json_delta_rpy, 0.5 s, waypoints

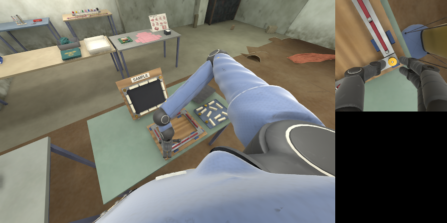R 375 -136 64, -1 1 -100, -92 38 1, 34, tips 0 -25 177, 15 29 178, -15 33 178. Base. Camera 125 -35 871, 56 -24 -80, -39 -92 0

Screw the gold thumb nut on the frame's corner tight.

{"arm": {"position": {"x": -4.5, "y": -0.7, "z": 3.2}, "rotation": {"roll": 0.4, "pitch": 0.7, "yaw": 4.8}, "grip": 0.15, "thumb": {"thumb_x": 0.0, "thumb_y": 0.9, "thumb_z": 0.0}, "index": {"index_x": 0.0, "index_y": -7.1, "index_z": 0.0}, "middle": {"middle_x": 0.0, "middle_y": -10.9, "middle_z": 0.0}}, "base": {"forward": -0.1, "left": 0.0, "turn_left": 0.0}}
